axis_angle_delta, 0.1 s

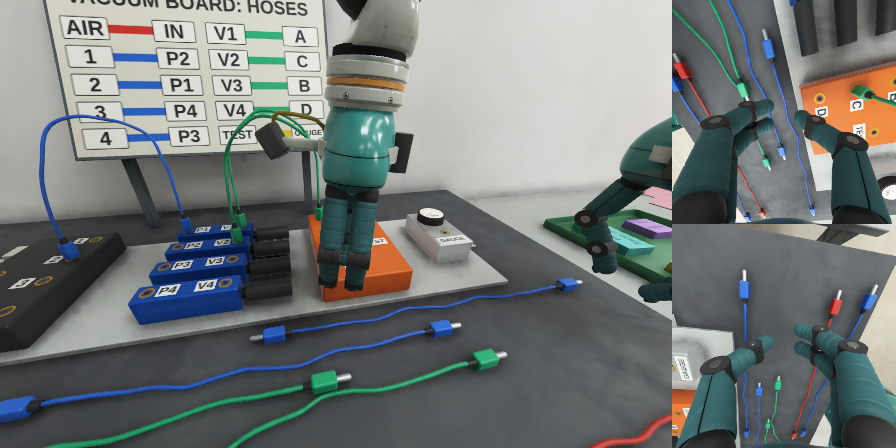R 388 -301 87, -3 -3 -100, -92 -38 4, 22, tips 0 -20 145, 12 19 146, -12 19 147. L 398 -8 90, -5 9 -100, 99 -10 -5, 22, tips 0 20 145, 12 -19 147, -12 -19 146. Base. Head 0 29. Camera 199 0 246, 88 0 -48, 0 -100 0

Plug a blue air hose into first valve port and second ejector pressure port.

right position: -0.9 -0.3 0.0; rotation: -0.79 0.02 0.62 9.7; gripper: 2.2; thumb: 0.0 0.0 0.0; index: 0.0 0.0 0.0; middle: 0.0 0.1 0.0
left position: -0.2 0.3 -0.1; rotation: 0.90 0.37 -0.22 6.7; gripper: 2.2; thumb: 0.0 0.1 0.0; index: 0.0 0.0 0.0; middle: 0.0 0.0 0.0
base: 0.0 0.0 0.0
